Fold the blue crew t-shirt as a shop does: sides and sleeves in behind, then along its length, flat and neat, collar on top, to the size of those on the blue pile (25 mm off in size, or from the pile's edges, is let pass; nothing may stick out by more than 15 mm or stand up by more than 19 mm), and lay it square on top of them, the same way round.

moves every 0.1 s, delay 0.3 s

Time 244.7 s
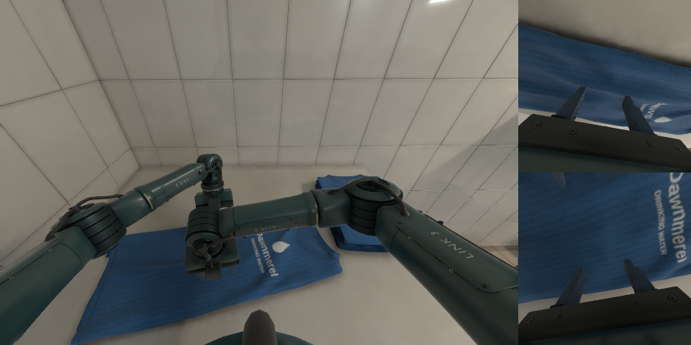C536 R473626311498599510598500522066e548561310 L466626345509590457598500522066e422572304 E500536

R500509500 L499507499501499501500
R500508500 L500507499502499501500
R500507500 L500506499
R500506500501501500500 L500505500
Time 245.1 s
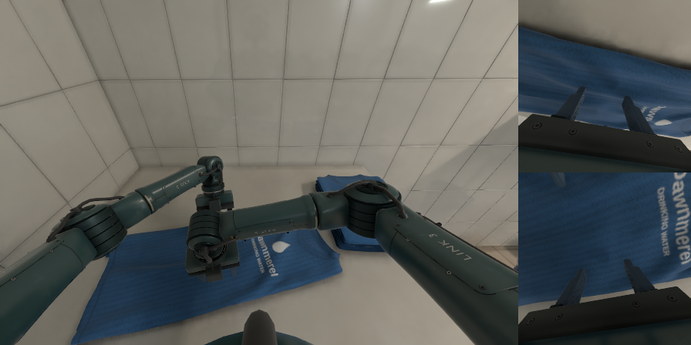C536 R473629311498599510598500522066e548563309 L466628345509590458598500522066e422573303 E500536

hold
hold
hold
R500501501 L500501499
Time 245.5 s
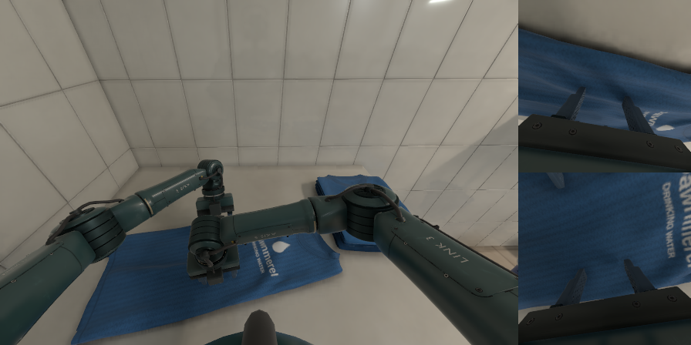C536 R473632311498599511598500521066e548564309 L466631345509591460597500522066e422573303 E500536

R500502501 L500502499
R500503500 L500503499
R500504500 L501503499
R500504500 L501504498
R500504500 L500504498
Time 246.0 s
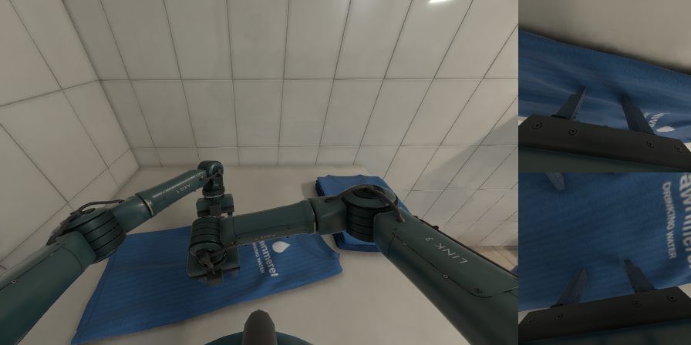C536 R473632311498599511598500521066e548564309 L466631344509591460597500522066e422574303 E500536

R500504501 L500504498
R500504501 L500503498
R500503500 L500503499
R500503500 L500504499
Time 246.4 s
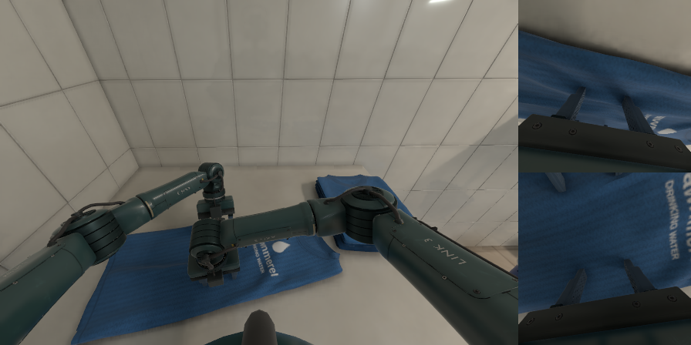C536 R473634312498599511598500521066e548565309 L466633344509591460597500522066e422575302 E500536

R500503500 L500504498
R500504501
R500504501 L500503499500500500500
R500504500 L500504499
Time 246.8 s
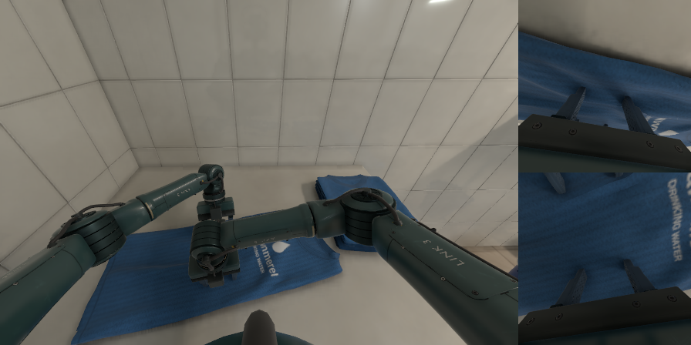C536 R473636312498599511598500521066e547566308 L466634343509591460597500522066e422575302 E500536

hold
R500504501
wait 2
R500504501500500501490 L500504499500500500490
R500504500500500501490 L500503499500500500490
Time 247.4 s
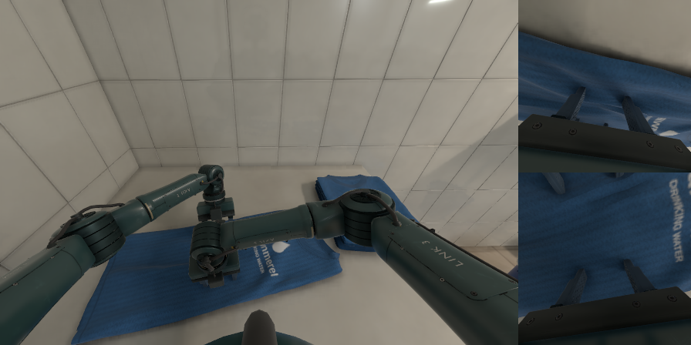C536 R473636312498599511598499521066e547566309 L466634344509591461597500522066e422575302 E500536

L500503499499500500495
R500503500 L500504499499500500503
R500503500499500500493 L500504499500500500492
R500504500 L499504499500500500490
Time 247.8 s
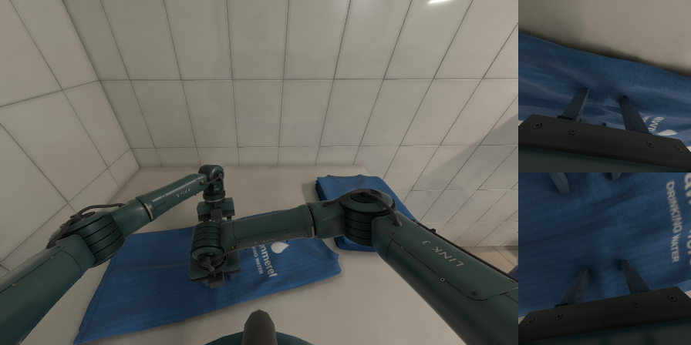C536 R473636312498599511598500521057e547566309 L467634343509591460597500522057e422575302 E500536

L499504500500500500496
hold
R500503500500500500492 L500504500500500500493
hold
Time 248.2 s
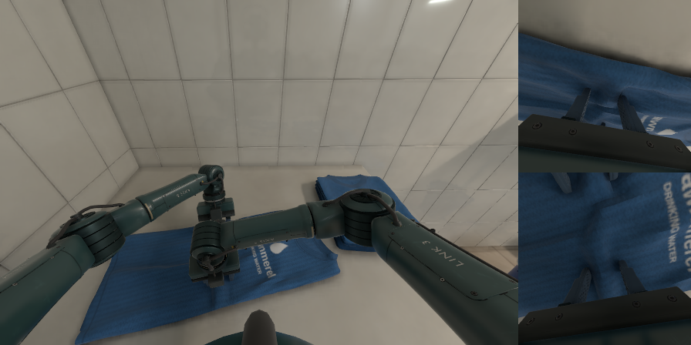C536 R473636312498599511598500521050e547566309 L466634343509591460598500522050e421575302 E500536

R500504501 L500504500500500500492
hold
R500504501500500501492 L499504500500500500493
hold
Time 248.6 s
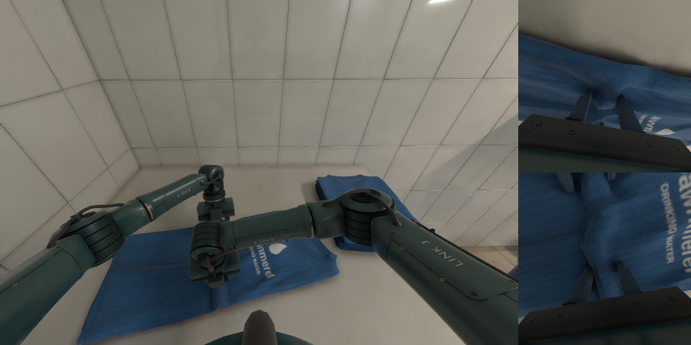C536 R473636312498599511598499522042e547566309 L467634343509591460598500522042e422575302 E500536

hold
R501503500
R501503500499500500493 L500504499500500500492
R500504500
hold
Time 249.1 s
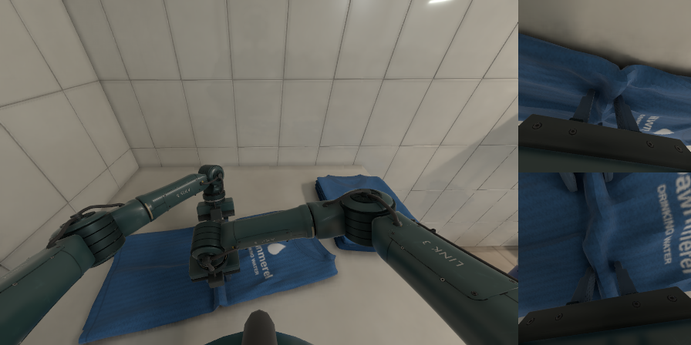C536 R473636312497599511598500522035e547566309 L466634343509591461598500522036e421575302 E500536

hold
R500504501500500500492 L500504500499500500492
hold
L500504500500500500500
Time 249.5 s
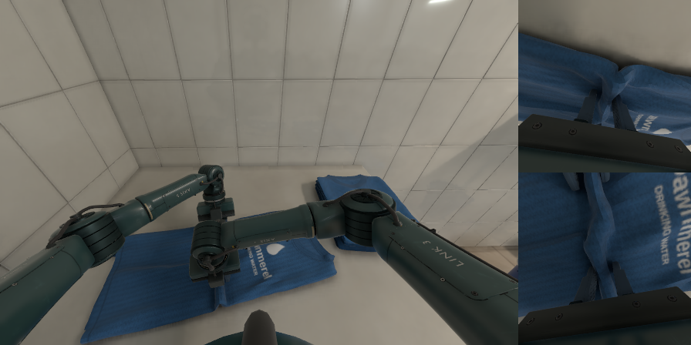C536 R473636312498599510598500522028e547566309 L467634343509592461598500522028e421575302 E500536

R500503500
R500503500500501500492 L499504499500500500492
R500504501
L499504500
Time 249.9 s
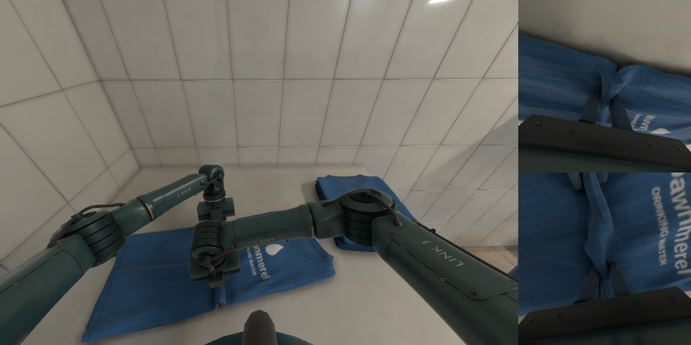C536 R473636312498599510598500522021e547566309 L467634343509591460598500522021e422575302 E500536

R500500500 L500501500
hold
L499501500
hold
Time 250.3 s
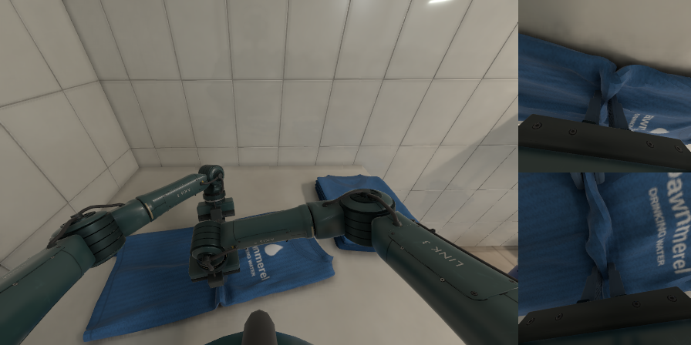C536 R473636312498599511598500522014e547566308 L467634343509591460598500522014e422575302 E500536

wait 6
R500502501 L500502500
R500503501500500500493 L500503500500500500494
R500502500500500500493
R500502500500500500496
R500503500
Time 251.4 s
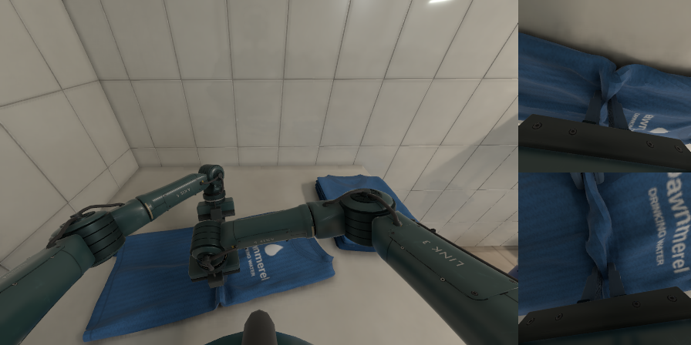C536 R473636312498599510598500521013e547566308 L467634343509591460598500522014e422575302 E500536

L500503499
hold
hold
R500500500 L500500500
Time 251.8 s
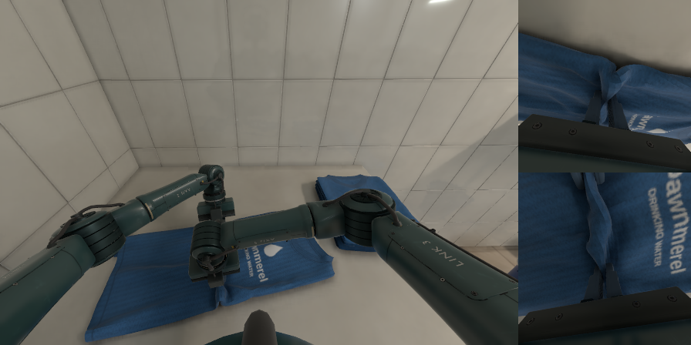C536 R473636312498599511598500521007e547566308 L467634343509591460598500522009e422575302 E500536

hold
hold
L500501500500500500504
hold
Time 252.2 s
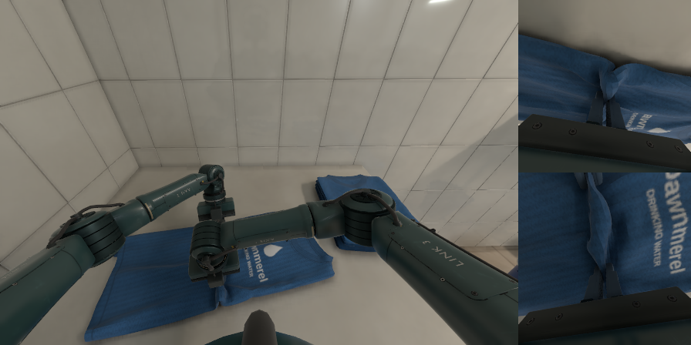C536 R473636312498599511598500521007e547566308 L467634343509591460598500522007e422575302 E500536

hold
L500501500500500500497
hold
L500501500500500500495
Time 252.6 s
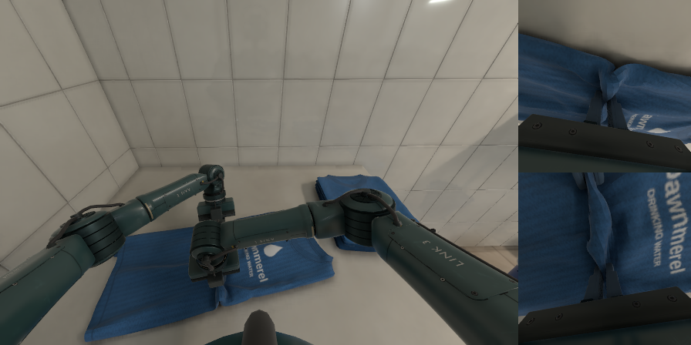C536 R473636312498599511598500521007e547566308 L467634343509591460598500522011e422575302 E500536

hold
hold
hold
hold
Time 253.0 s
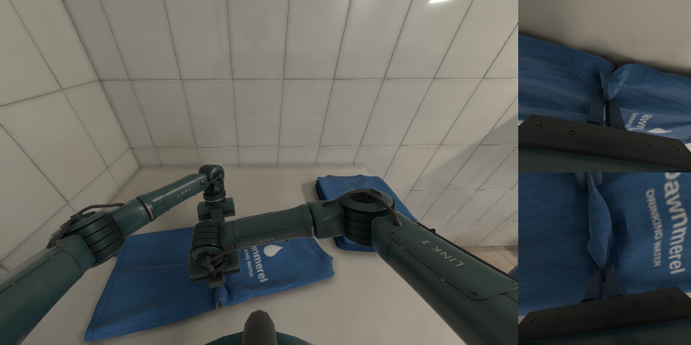C536 R473636312498599511598500521007e547566308 L467634343509591460598500522006e422575302 E500536

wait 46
R501497500 L499497500
R501492500 L499493500
R501489501 L499490501
R501488500500499500500 L499488501
R500487500 L499487500
R500485500 L500486500
R500484500 L500484501
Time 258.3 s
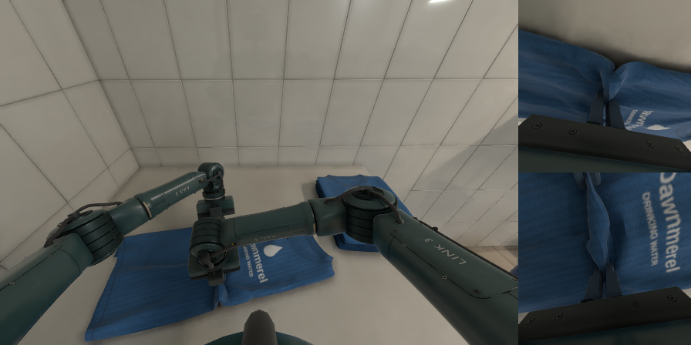C536 R474632312498599511598500521007e548564309 L467631343509591460598500522006e420574302 E500536

R500484499 L500483501
R500483499500500499500 L500483500
R500482500 L500482500500500499500e494487503
R500481500 L500481501e493482504
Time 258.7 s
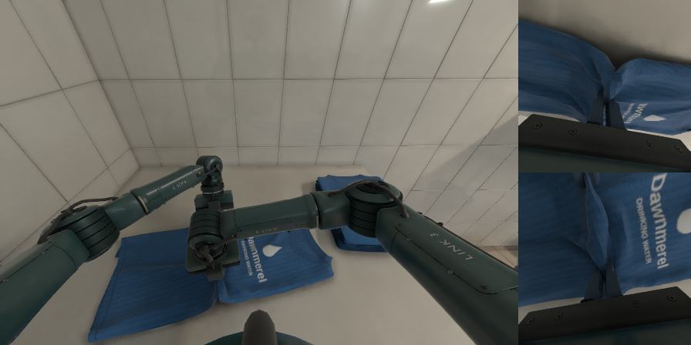C536 R474626312498599511598500522007e549560310 L466624343509591460598500522006e419571303 E500536

R500481500 L500480501e494481504
R500480499500500499500 L500480500e494484502
R500479499 L499479500500499499500e494485502
R500478499 L499478500e494483502
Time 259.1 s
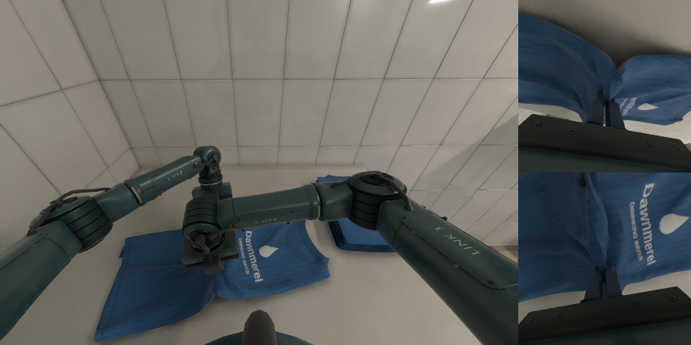C536 R474617312498599511598499522007e549556311 L466616343510591460598499522006e417564305 E500536

R501478500500499499500 L500477500e496484502
R501477500 L500477501500500499500e497485502
R500476500 L500476501e497482502
R500476500500500499500 L500476500500499499500e495479501
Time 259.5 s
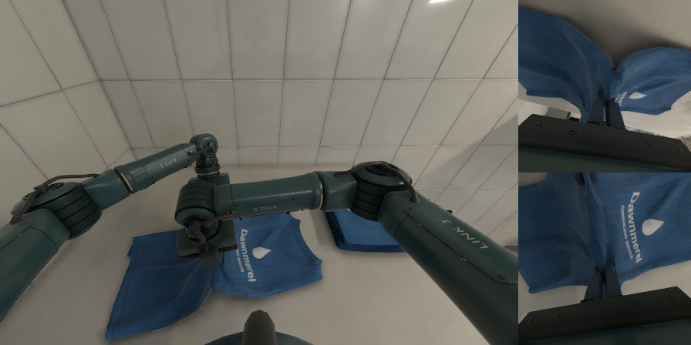C536 R474608311499599511597498522007e548551312 L466607343511591461597498523006e414557306 E500536

R501476500 L500475500e496477501
R501475500501499499500 L499474500500499499500
R501474501501498498500 L500473500501499499500e497483500
R502473501500498498500 L500473501501498499500e496480500
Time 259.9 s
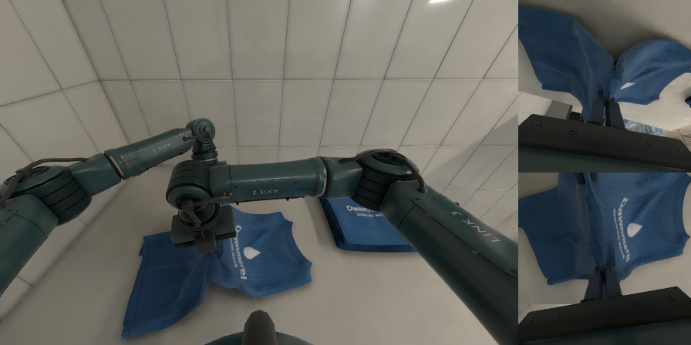C536 R474597311500599511597497523007e548545312 L466596343512591461597497524006e413548306 E500536

R503471501501498499500e500490500 L500472501501497498500e497480499
R505470501501497498500e501474498 L501470501501497498500
R505470502501496498500e503465497 L501470501501496498500
R506470503502496498500e504469496 L501469501501495498500e497481497
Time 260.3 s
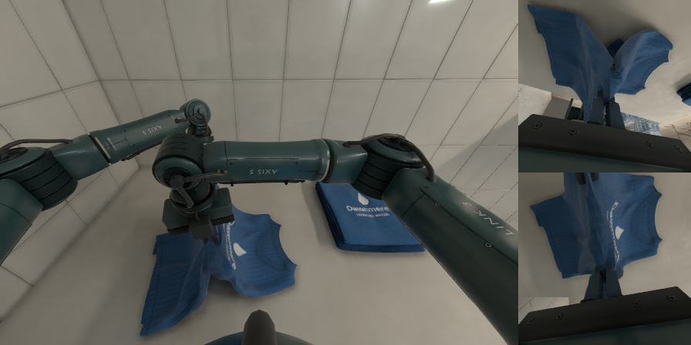C536 R475586312502599512597495526007e547540312 L466585343515591462597495526006e411541306 E500536

R507471503502495498500e505470495 L501469501502495498500e497477496
R507472503502495498500e505472494 L502471501502495498500
R508472503502495497500e505473493 L502472501502494497500
R508475503502494497500e506474492 L501475502502494497500
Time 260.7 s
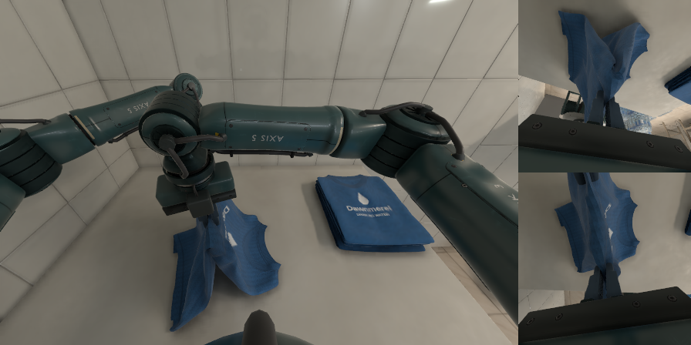C536 R477572313504599514595492531007e549525310 L467571344520592465595492531006e410532305 E500536

R508477504502494497500e506478493 L502477502502494497500
R509480505502493497500e506480493 L503480501501493498500
R509483505501493497500e507480492 L503483501501493497500
R510485505501493497500e507483492 L503484502502493496500
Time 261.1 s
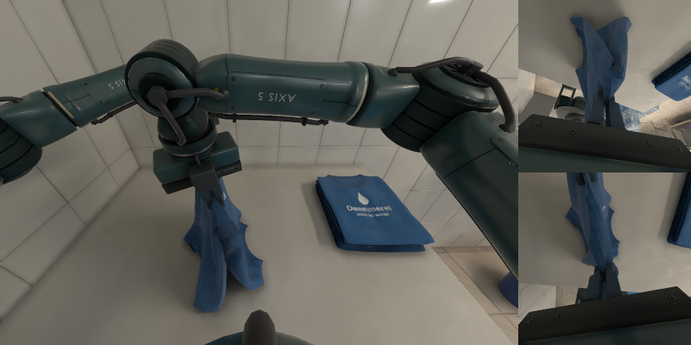C536 R480561314506598518591487539007e551514307 L467559344526592470591487539006e409527303 E500536

R510486506502493496500e506490495 L503486502502493496500
R507491504502495497500 L502491501501495497500
hold
hold
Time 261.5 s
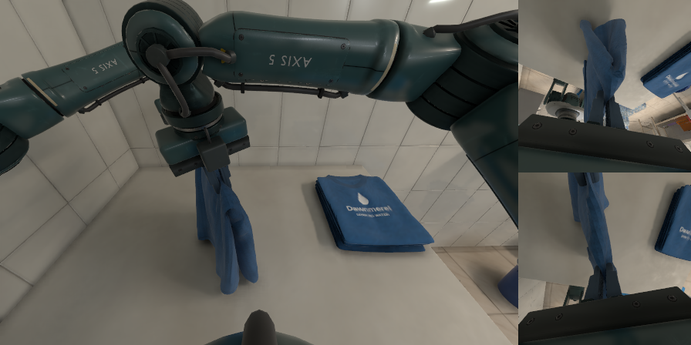C536 R485553316509597521586482548007e554507304 L469551345533591475586482548006e407525302 E500536

hold
hold
hold
hold
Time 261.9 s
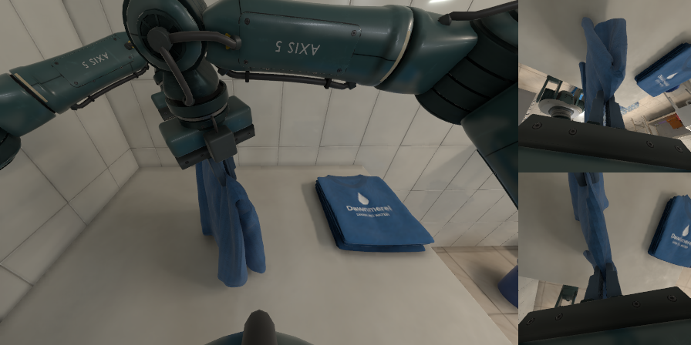C536 R486552317510597522584480550007e554507304 L469550345536591477584480550006e406525301 E500536

hold
hold
hold
hold
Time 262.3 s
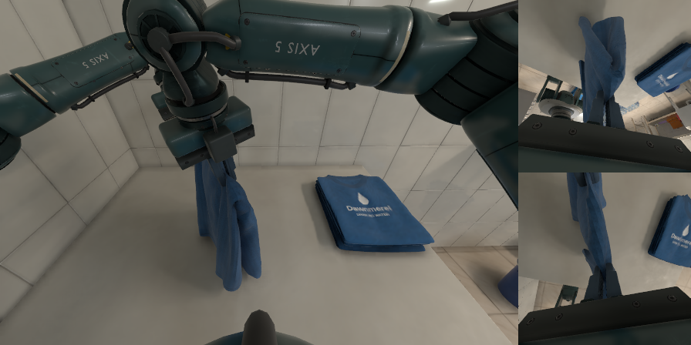C536 R486552317510597522584480550007e554507304 L469550345536591477584480550006e406525301 E500536

hold
hold
hold
hold
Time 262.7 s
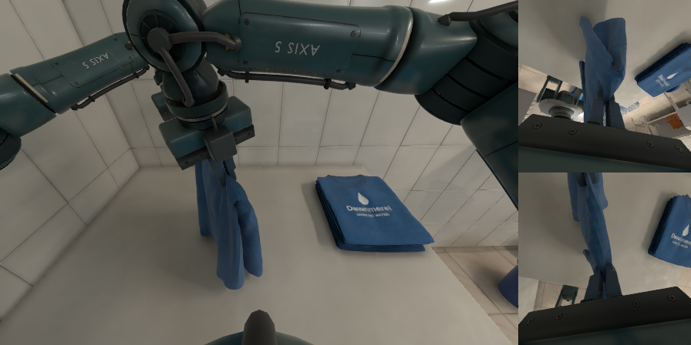C536 R486552317510597522584480550007e554507304 L469550345536591477584480550006e406525301 E500536

hold
hold
hold
hold
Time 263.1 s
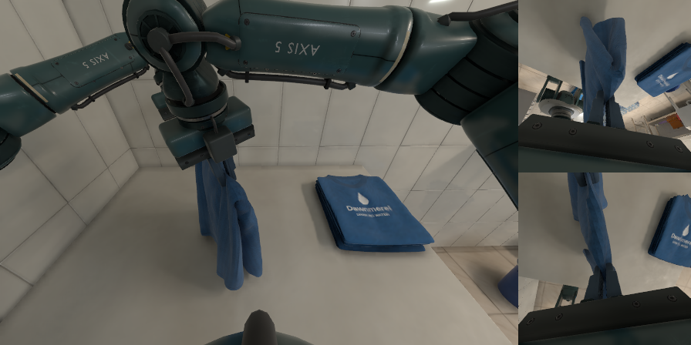C536 R486552317510597522584480550007e554507304 L469550345536591477584480550006e406525301 E500536

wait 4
R507494504501496498500e505492496 L502494502501495499500
R513489508502492496500e510484491 L505489503503491497500
R516487509503490495500e511487492 L507487502504490495500
R516488510503489494500e511492495 L506489503503489494500
R517490512503489494500e512490494 L506490504503489494500
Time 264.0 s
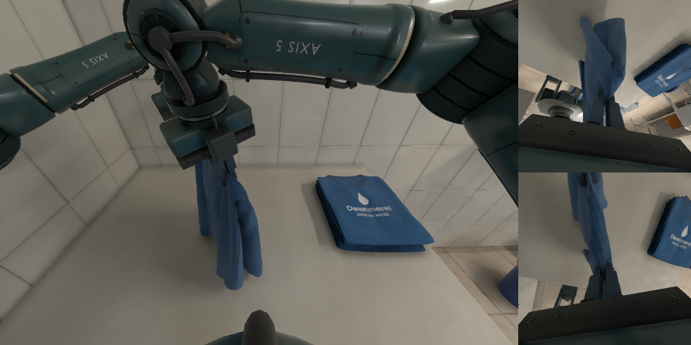C536 R488550318511597523582478554007e557504302 L470548345538590480581478554006e405524301 E500536

R518491513504489494500e514487491 L508490504504489495500
R518491513504489495500e515491492 L509490504504488495500
R518491514505488495500 L509491504504488494500
R518492516505488495500 L509492505505488495500
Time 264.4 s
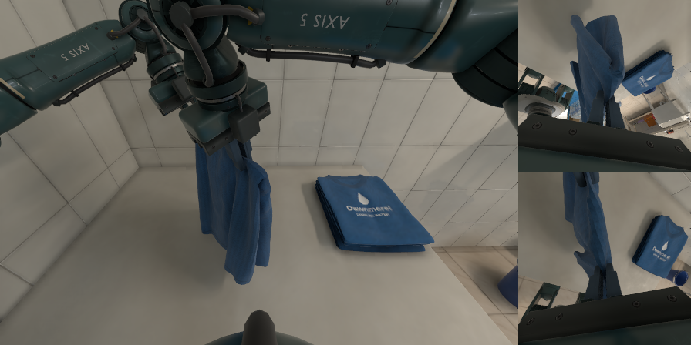C536 R495545323514594530570469565007e562499299 L473544347547588491570469565006e402524298 E500536

R518493516505489495500 L510493505505488495500
R519493516505489496500 L511494505505489496500
R518494516505489496500 L511494506505489496500
R518495517505489497500 L512495506505489497500
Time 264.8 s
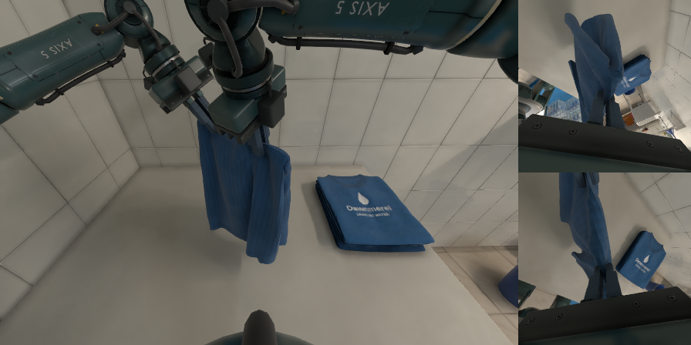C536 R503542329515591539555459573007e569498297 L477540349554584506555460573006e398523296 E500536

R517496517505489497500 L512496506505489497500
R517495517505490497500 L512495507505490497500
R517496518505490498500 L513495508505490498500
R517496520505490499500 L514496509505490498500
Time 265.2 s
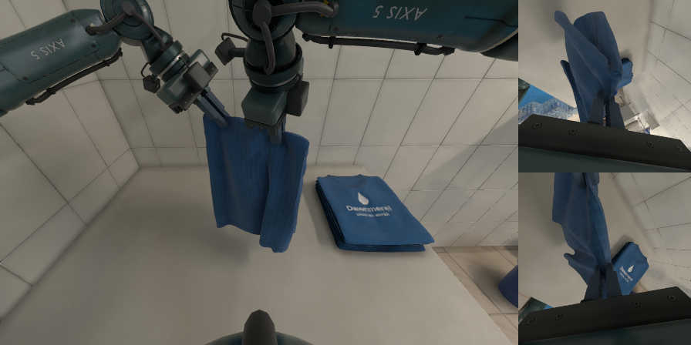C536 R511539337512587548539451578007e578500296 L482538351556580522539451578006e398522295 E500536

R518496521505491499500 L515497510505490498500
R518496522505491498500 L514497512505490498500
R518496522505490498500 L515497512505491499500
R518497523505491499500 L515497513505491499500
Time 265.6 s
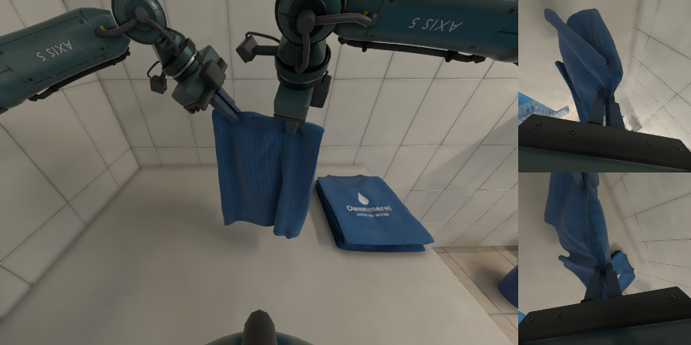C536 R519538345507583556526445579007e587503295 L488536355554576536526445579006e400519296 E500536

R518497524504491500500 L516497513505491499500e515488504
R517497524504491499500 L516497514504491499500
R517497524505492499500 L516497515504491499500
R517497525505492500500 L516498515504491499500
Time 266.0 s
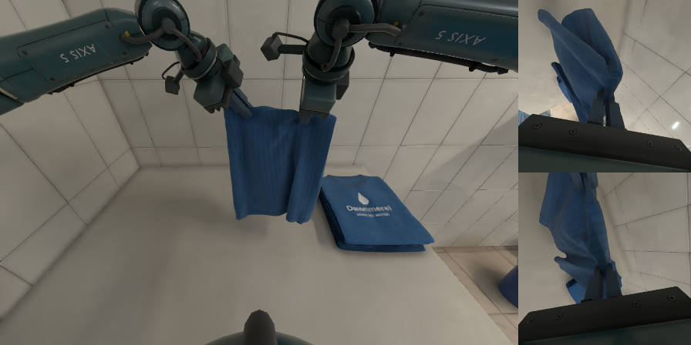C536 R527536355500579562514439578007e595508293 L494535361549572548514439578006e406516298 E500536

R517497525504492500500 L516498515504492500500
R517497524504492500500 L517498515504492500500
R516498523504492500500 L516498515504492500500
R516498523504493500500 L516498515504493500500
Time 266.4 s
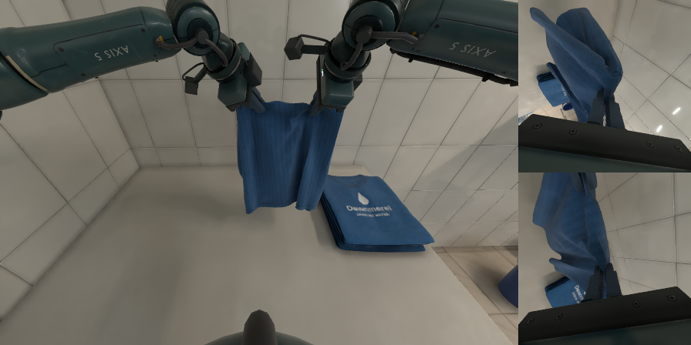C536 R534535366492575566503434575007e600513291 L501534367543569559503434575006e415512301 E500536

R515498523504494500500 L516498515504493500500
R514499522503494500500 L515499514504493500500
R514499521503493501500 L515499513504494500500
R513499520503494501500 L514499513503494500500
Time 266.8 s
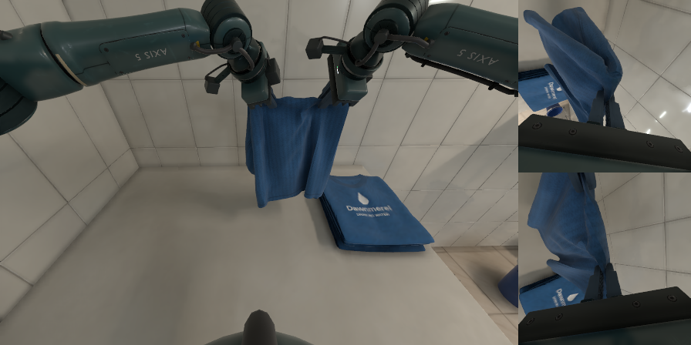C536 R541535376485571569495430571007e603517291 L509533374536566567495430571006e425510303 E500536

R513498520503495500500 L514500513503494500500
R511499518503495500500 L513500512503495500500
R511499517503495500500 L512500512502495501500
R510500516502495501500 L511499511502495501500
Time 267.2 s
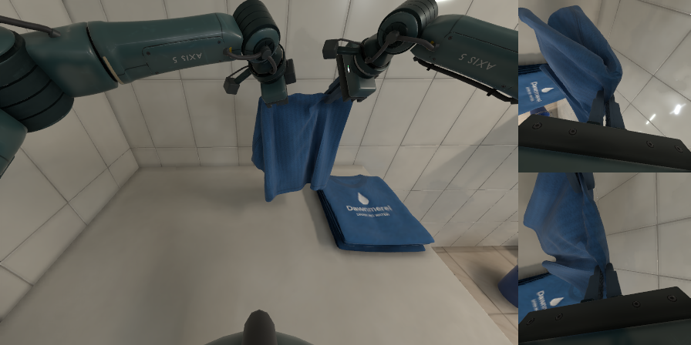C536 R547534386478568570489427567007e604521292 L515533380529562573489427567006e436510305 E500536

R509499515502496501500 L511499510503496500500
R508500513502496500500 L509500509502496500500
R507499512502497500500 L508500508502496500500
R505499507 L505499505
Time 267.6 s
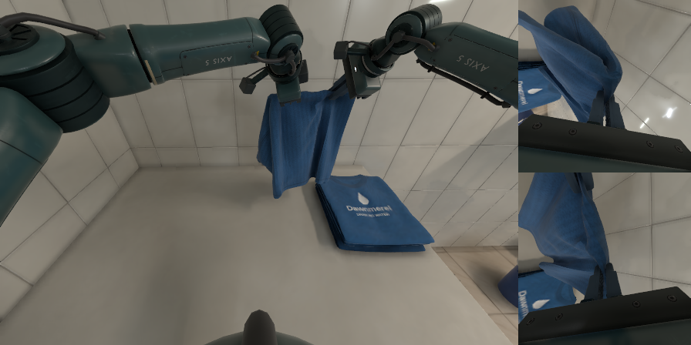C536 R552534393472565570485425564007e603523294 L520533385522560577485424564006e445510305 E500536

hold
hold
hold
hold
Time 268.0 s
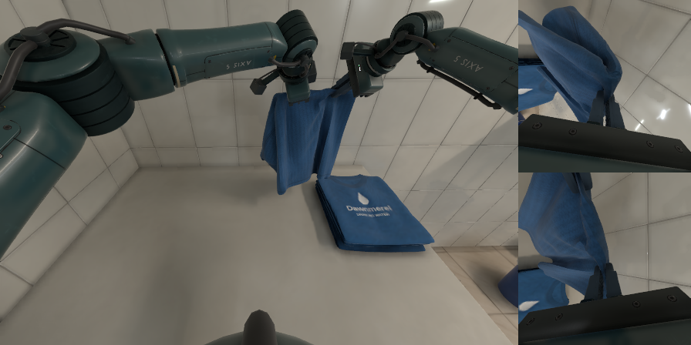C536 R555534397469564570483424562007e602524295 L523533388519559579482423561006e450511305 E500536

R500500500500499500500
hold
hold
L500500500
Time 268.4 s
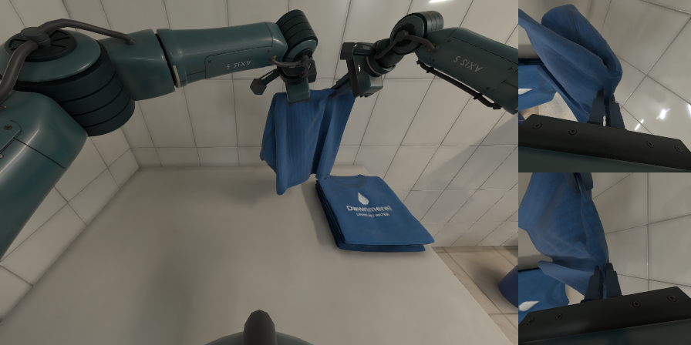C536 R555534397469564570482424562007e602524295 L523533388519558579482423561006e450511305 E500536

hold
hold
hold
hold
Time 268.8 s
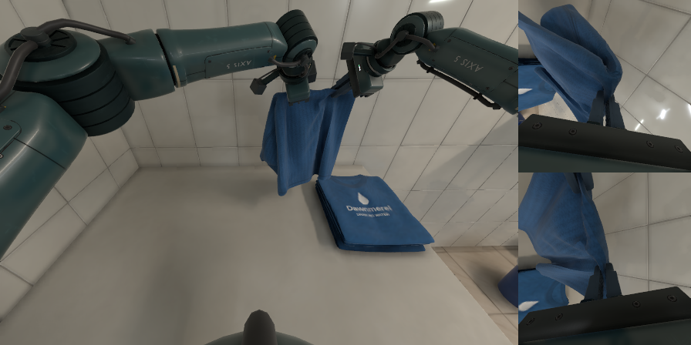C536 R555534397469564570482424562007e602524295 L523532388519558579482423561006e450511305 E500536

hold
hold
hold
hold
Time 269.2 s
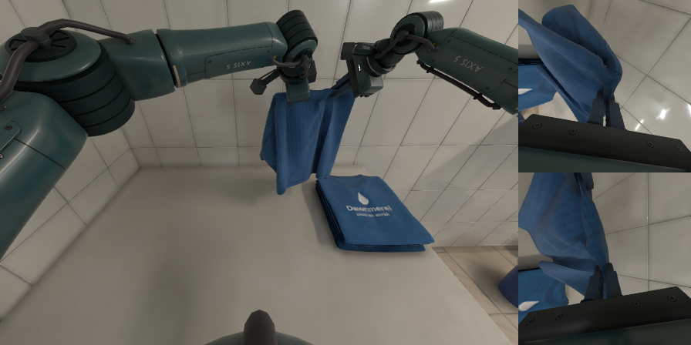C536 R555534397469564570482424562007e602524295 L523533388519558579482423561006e450511305 E500536

hold
hold
hold
R500496500e501496499 L500496500e501495499
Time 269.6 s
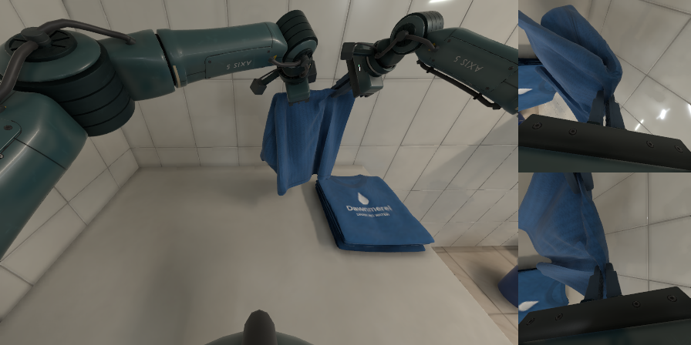C536 R555534397469564570482424562007e602524295 L523533388519559579482423561006e450511305 E500536

R500489500e501488499 L500489500e501488499
R500482499e500482500 L500481499e500482500
R500480499e501481500 L500480499500500500500e500480500
R500484500e501483500 L500484500e500483500
